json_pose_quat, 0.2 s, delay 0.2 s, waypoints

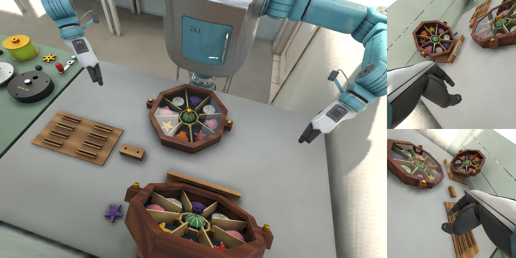R 467 -306 132, 0 0 -100, 70 71 0, 13, tips 15 27 124, 15 66 125, 6 44 74. L 485 412 130, 0 0 -100, -82 58 0, 15, tips 15 -26 124, 15 -68 126, 6 -43 74. Base. Camera 885 115 629, -54 -8 -84, -26 96 7
{"right": {"position": [0.467, -0.306, 0.132], "rotation": [0.000, 0.381, 0.925, 0.002], "gripper": 0.013, "thumb": [0.015, 0.027, 0.124], "index": [0.015, 0.066, 0.125], "middle": [0.006, 0.044, 0.074]}, "left": {"position": [0.485, 0.412, 0.130], "rotation": [0.001, 0.459, -0.888, 0.000], "gripper": 0.015, "thumb": [0.015, -0.026, 0.124], "index": [0.015, -0.068, 0.126], "middle": [0.006, -0.043, 0.074]}, "base": [0.000, 0.000, 0.000]}

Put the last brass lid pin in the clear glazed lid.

{"done": true}
